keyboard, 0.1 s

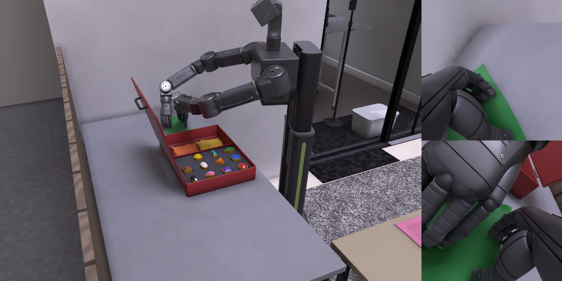R -246 931 1779, 0 100 -1, 7 -1 -100, 51, tips 13 8 104, 18 71 105, 3 71 105, -11 72 102, -23 73 92. L -157 931 1782, 0 100 1, 7 1 -100, 51, tips 13 -8 104, 18 -71 105, 3 -72 105, -11 -72 102, -23 -73 92. Base. Camera 951, -1 51 86, 100 2 0

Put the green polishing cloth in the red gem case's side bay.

R> x1
